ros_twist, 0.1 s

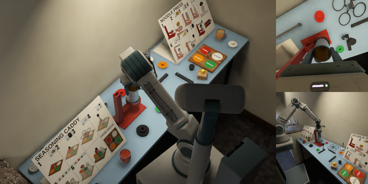R 546 -76 166, 1 0 -100, -14 -99 0, 57. Base. Camera -374 612 1586, 49 -38 -78, -64 -77 -3

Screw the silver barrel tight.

twist: {linear: {x: 0.000, y: 0.000, z: 0.000}, angular: {x: 0.00, y: 0.00, z: -0.47}}
gripper: {position: 0.047}
cmd_vel: {linear: {x: 0.000, y: 0.000}, angular: {z: 0.00}}
